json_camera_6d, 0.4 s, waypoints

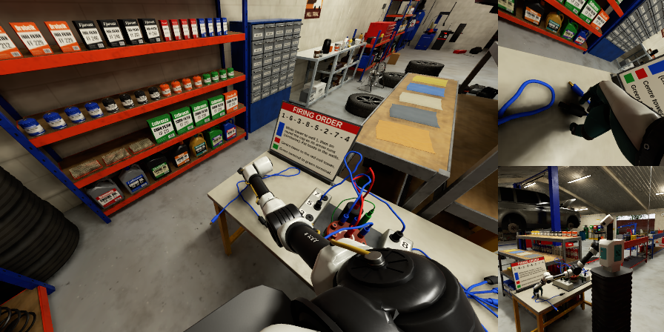R 52 76 959, 9 73 68, -13 -66 74, 29, tips 15 17 124, 15 77 125, 7 44 74, -10 41 66, -21 39 59. Base. Head -30 42. Camera 725, 0 -74 -67
{"arm": {"position": [0.052, 0.076, 0.959], "rotation": [-0.988, 0.152, -0.032, -0.126, -0.665, 0.737], "gripper": 0.029, "thumb": [0.015, 0.017, 0.124], "index": [0.015, 0.077, 0.125], "middle": [0.007, 0.044, 0.074], "ring": [-0.010, 0.041, 0.066], "little": [-0.021, 0.039, 0.059]}, "base": [0.000, 0.000, 0.000], "head": [-0.523, 0.735]}

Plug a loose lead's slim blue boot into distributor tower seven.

{"arm": {"position": [0.052, 0.041, 0.926], "rotation": [-0.988, 0.152, -0.032, -0.126, -0.665, 0.736], "gripper": 0.029, "thumb": [0.015, 0.016, 0.125], "index": [0.015, 0.077, 0.125], "middle": [0.007, 0.044, 0.074], "ring": [-0.010, 0.041, 0.066], "little": [-0.021, 0.039, 0.060]}, "base": [0.000, 0.000, 0.000], "head": [-0.522, 0.735]}
